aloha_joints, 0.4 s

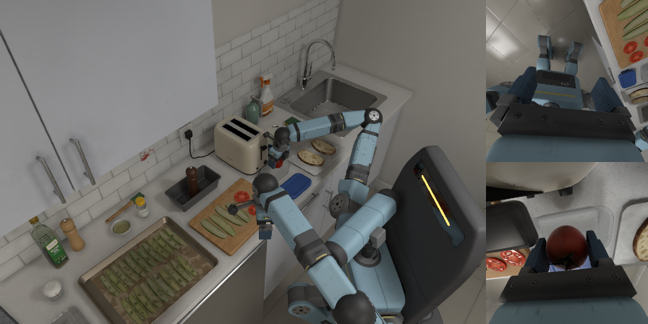R joints 38 131 -32 125 116 -78 55, 315 -584 97, 10 -10 -99, -71 -71 -1, 61. L joints 152 8 -109 78 -29 98 -116, 432 -27 358, 0 0 -100, 0 -100 0, 94. Torso joints 83. Camera 526 723 1344, -3 -72 -69, -100 5 -1
[2.658, 0.134, -1.902, 1.363, -0.504, 1.714, -2.025, 1.00, 0.656, 2.282, -0.558, 2.177, 2.032, -1.353, 0.956, 0.65, 0.083]

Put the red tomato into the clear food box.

[2.658, 0.134, -1.902, 1.363, -0.504, 1.714, -2.025, 1.00, 0.654, 2.274, -0.587, 2.191, 2.008, -1.326, 0.964, 0.61, 0.083]
